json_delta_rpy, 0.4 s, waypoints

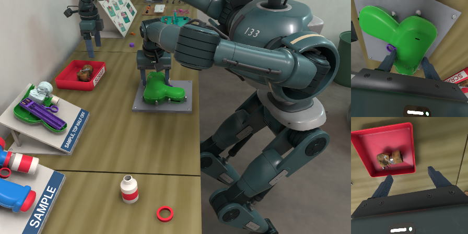R 568 -332 103, 0 0 -100, -29 -96 0, 93. L 376 -106 56, -5 -21 -98, 97 -24 0, 68. Base. Camera 537 789 579, -20 -77 -60, -97 25 0

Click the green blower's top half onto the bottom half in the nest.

{"right": {"position": {"x": -0.1, "y": 0.4, "z": 0.1}, "rotation": {"roll": 0.1, "pitch": 0.3, "yaw": -0.5}}, "left": {"position": {"x": -0.3, "y": 1.2, "z": 2.0}, "rotation": {"roll": 0.8, "pitch": -0.1, "yaw": 0.7}, "grip": 0.73}, "base": {"forward": -0.3, "left": 0.1, "turn_left": 0.0}}
